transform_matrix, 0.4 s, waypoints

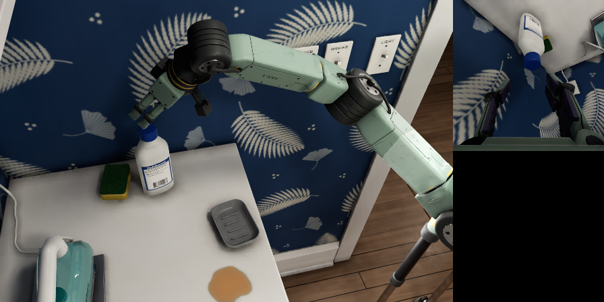R 845 -324 276, 45 -42 -79, 68 73 0, 65. Camera 835 350 848, -15 -66 -73, -98 22 0
matrix: -0.576 0.683 0.449 0.845 0.542 0.730 -0.416 -0.324 -0.612 0.004 -0.791 0.276; gripper: 0.065

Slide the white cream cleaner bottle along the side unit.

matrix: -0.574 0.683 0.451 0.848 0.540 0.730 -0.418 -0.323 -0.615 0.003 -0.789 0.266; gripper: 0.062
